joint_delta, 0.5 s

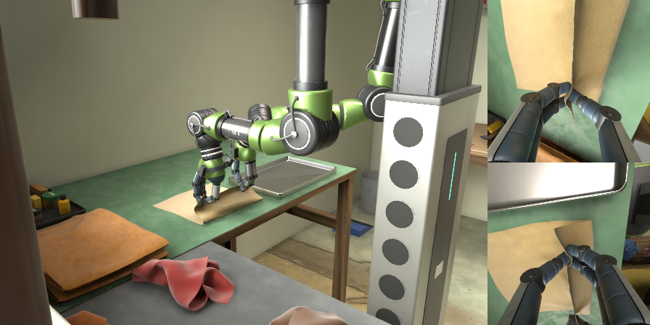R joints -47 1 88 -33 -63 -124, 420 60 56, 2 -1 -100, -100 1 -2, 0, tips 0 -4 146, 12 5 147, -12 7 147. L joints 1 -9 100 0 -109 -2, 422 226 56, 38 -1 -92, -92 1 -38, 0, tips 0 6 145, 12 -4 147, -12 -3 146. Torso joints 715. Base. Camera -468 974 534, 66 -69 -30, -72 -69 -1

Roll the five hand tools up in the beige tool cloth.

R508509489512500488500t500519490i500485493m500485493 L499508489500498501500t500483491i500515493m500511494 B500500500
